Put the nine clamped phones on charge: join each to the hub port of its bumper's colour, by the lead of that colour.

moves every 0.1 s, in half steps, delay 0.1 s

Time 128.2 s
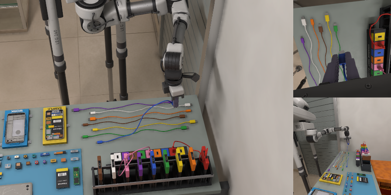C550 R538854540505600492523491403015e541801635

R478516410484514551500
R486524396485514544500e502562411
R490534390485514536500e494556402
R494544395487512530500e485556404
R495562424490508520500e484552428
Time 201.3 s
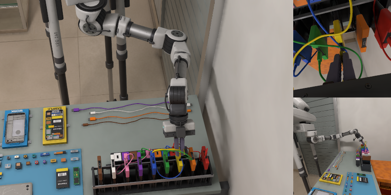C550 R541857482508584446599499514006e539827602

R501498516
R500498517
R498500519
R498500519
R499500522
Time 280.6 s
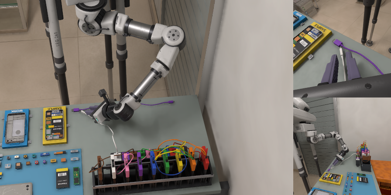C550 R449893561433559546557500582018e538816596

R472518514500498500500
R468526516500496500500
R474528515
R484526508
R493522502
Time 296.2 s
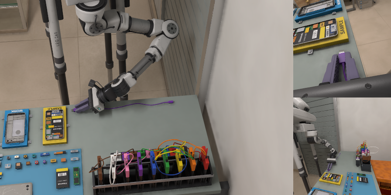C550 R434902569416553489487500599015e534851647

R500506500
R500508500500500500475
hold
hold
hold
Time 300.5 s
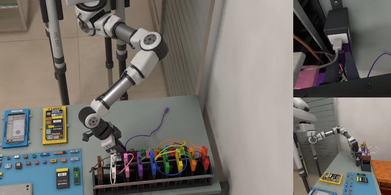C550 R489878498554584492488518598015e516798565

R500510500
R500510500
R500512500
R500516500
R500516500
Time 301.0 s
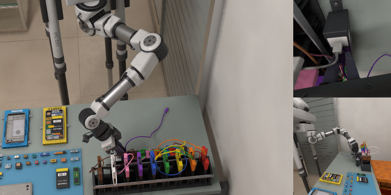C550 R489880498555583491488518598015e516799564

hold
R500514500
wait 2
R500508500
R500504500500500503510e500494503
R500502500500500503508
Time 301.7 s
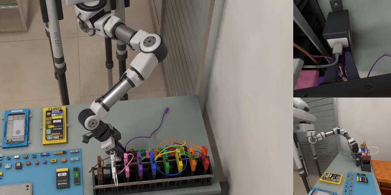C550 R489880498555583491488518598015e516800564

hold
hold
R500502500
hold
R500500500500500503500
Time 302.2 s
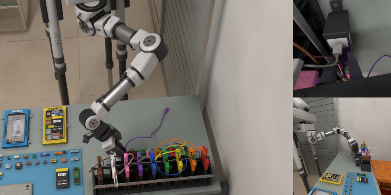C550 R489880498554584491488518598023e516799564

R500500500499502514500
R503498500497506528500
R504496501496506535500
R503496500499506537500e539514547
R501496498502506537500
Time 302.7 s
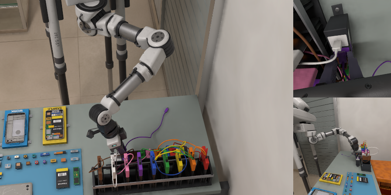C550 R490880498535593489488516598023e522801572

R502496497505504534500
R504498498507504530500
R503498500511504528500
R501498498512502524500
R502500497512500517500
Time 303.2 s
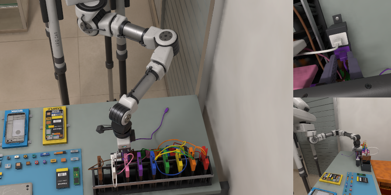C550 R491879497506600495488505599023e529807579

R501500498508500509500
hold
hold
R500500500500500500477
hold
hold
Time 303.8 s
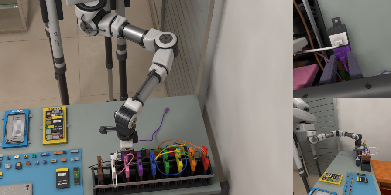C550 R491879497500600500488500599023e529810579

hold
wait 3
R500504500
R500508500
R500512500
R500520500
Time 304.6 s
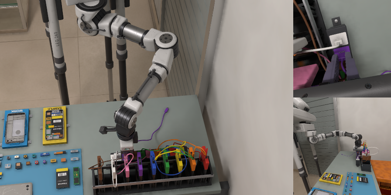C550 R491879497500600500488500599015e529810579

R500528500
R500530500e498504496
R500528500500500500500e498504496
R500526500e502510501
R500516500
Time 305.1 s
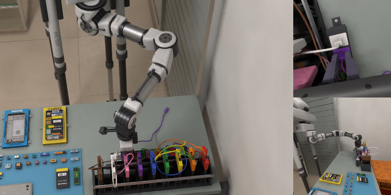C550 R491880497500600499488501599015e529810578

R501506498
R501502498
R501498498
hold
hold
R501498498500500500510
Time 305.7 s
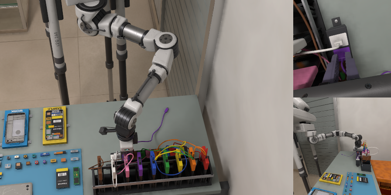C550 R491880497500600500488500599015e529810578

R501498498500500500508
hold
hold
R500498500
hold
R496486499
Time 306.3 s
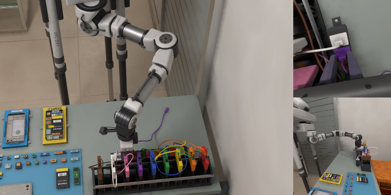C550 R491880497500600500488500599023e529810578

R488462499
R480434503e494462501
R474416511500504500500e495452506
R477420538500514500496e505458524
R484446578502528501500e521472551
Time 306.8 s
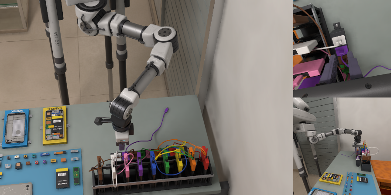C550 R486864499500600500490500600023e528803579

R494474608506540502500e535486577
R499494617506546502500e538498586
R508510616508552503500e535510587
R517518610509558504500e530522583
R527524603512566507500e525526579
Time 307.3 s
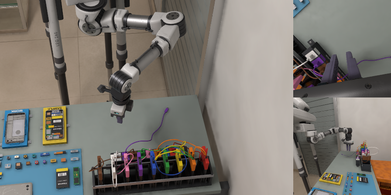C550 R486861528499600505531496595019e536800598

R540530596517572508500e520530573
R554536584518572509500e515534564
R565538569523572510500e510526550
R575540560528570509500e504510531
R583542550531568509500e497478510
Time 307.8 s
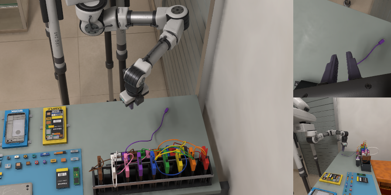C550 R500869551501597523583487554019e542807617

R584542541538568509500e492450484
R582540534544566508500e486450452
R578540526548562509500e483466430
R573540520553556510500e480478414
R564538515551550509500e479500412
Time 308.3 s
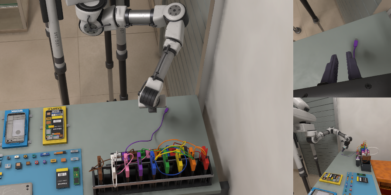C550 R523880560516582556599487491019e539799610

R553538510547540508500e484524422
R535544507535528507500e491542443
R519546502519516502500
R504536501507506500500
R500516500
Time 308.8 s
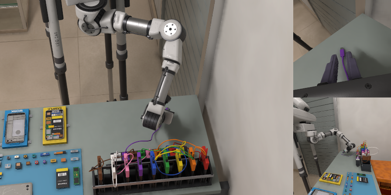C550 R533891562529562573593500463019e535805593

hold
hold
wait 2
R503506512500502500500
R508512523500504500500
R509516532500506500500
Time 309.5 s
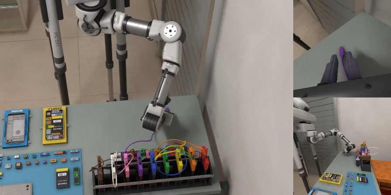C550 R533893563530561573592500462019e536807593

R509520532500506500500
R506524525
R505526516500502500500
R501522508
R500516503
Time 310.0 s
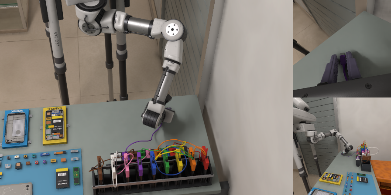C550 R536899570533561572591500458019e537809597

R500510500
R500510500499500502481
hold
hold
hold
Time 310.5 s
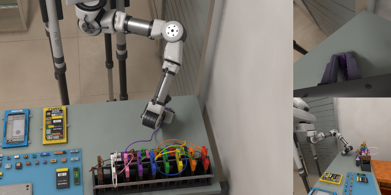C550 R536900570534561572591499458013e537809597

hold
hold
R492484501498500506500e500478507
R484456498493502512500
R471434485483508525500
R452430474476514542500
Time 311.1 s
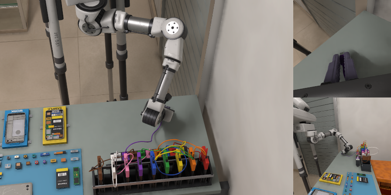C550 R534895570532564570590502457011e538805599

R441432465469520551500
R437436460465522553500e504472574
R438436456463524552500e504486568
R439438449461526551500e507508560
R444438438461526548500e507520543
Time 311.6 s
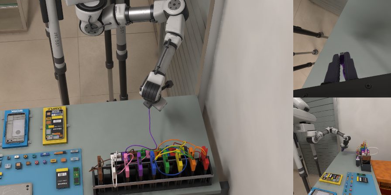C550 R519877561508590544573525437011e539796617

R450440430462524547500e508532523
R460444417465524543500e508540499
R470448407467522537500e508544476
R482452398469520534500e505544456
R491458393473518532500e500540440
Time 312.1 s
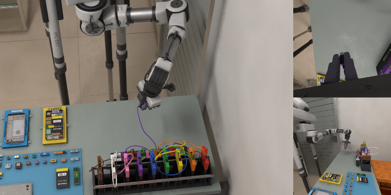C550 R506861541475596514545524414011e541804621

R497464388477516528500e494532425
R501470383478514523500e488530416
R505474381480514520500e480524407
R506478382481512518500e472520404
R506482379482512517500e462516398
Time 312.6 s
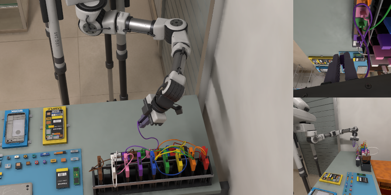C550 R505851510452588500525514404011e539813599

R506486382484512515500e451514395
R504500395484510511500e449508399
R504516412488506509500
R501532448492502504500
R502544481
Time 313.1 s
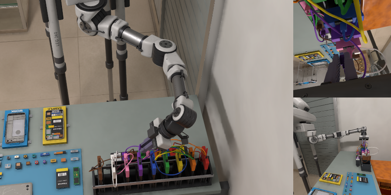C550 R506849480439579494513503401011e525816572

R502530497
hold
hold
hold
R499508504
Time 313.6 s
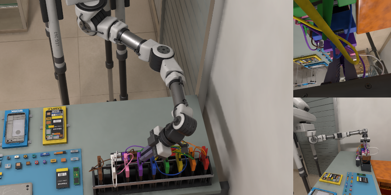C550 R506855478440579493513501401011e524820571

R498516506
R498516503
R500512500
R500508500
R500506500
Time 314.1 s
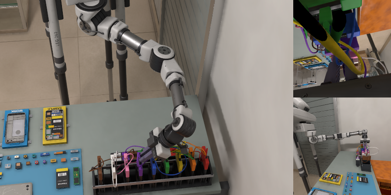C550 R505858479440579493513501401011e525822572

R500510500
R500514500
R500520500
R500526500
R500528500
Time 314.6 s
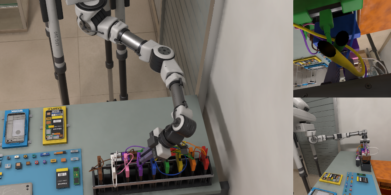C550 R505859479439579492513500401011e525823572

R499522502504502498500
hold
hold
R499524502e500500500
R499532502
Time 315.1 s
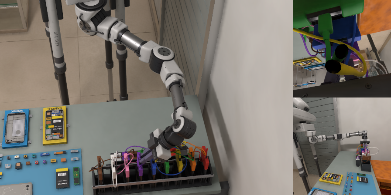C550 R505860479439579492513501401011e525823572

hold
hold
R499520502
R499510502
R499504502
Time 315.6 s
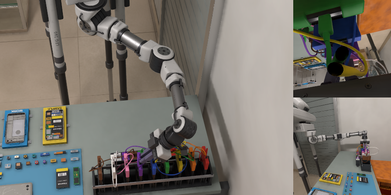C550 R505860479438578492513500401011e525823572

R499500502
hold
hold
R502498501500500500510
R502498501500500500508
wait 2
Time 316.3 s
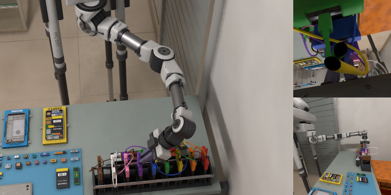C550 R505860479439579493513501401011e525822572

hold
hold
R504488501
R513464502
R519438512
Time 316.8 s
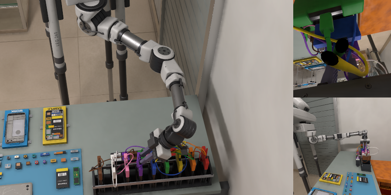C550 R506859479439579493513501401019e525822572

R521422528e514458518
R512432557500502500500e533468555
R492460590498502499500e554490594
R480484610e559508615
R478496619e550516620
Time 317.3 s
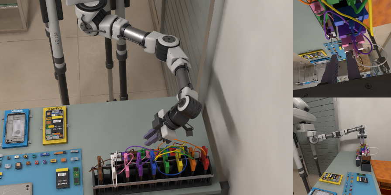C550 R509843491440580493512500401019e532815583

R478502622499500502525
R478508622e529524617
R476510618
R470514615e509520604
R469514604503500502500e502516597
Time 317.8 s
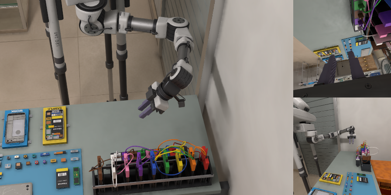C550 R504844523440580492513500401034e542820616

R470512593e496516588
R476510578e494516568
R484506561e493510552
R491502538
R497500518
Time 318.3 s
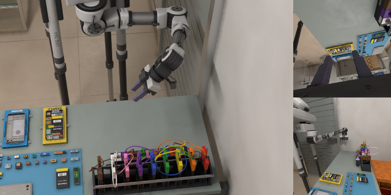C550 R497847547440579493513501401044e542824638

hold
hold
hold
hold
hold
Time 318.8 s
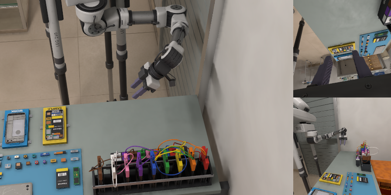C550 R497847549439579493513501401044e541824640

hold
hold
hold
hold
hold
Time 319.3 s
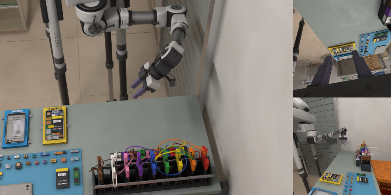C550 R497847549439579493513501401044e541824640

done
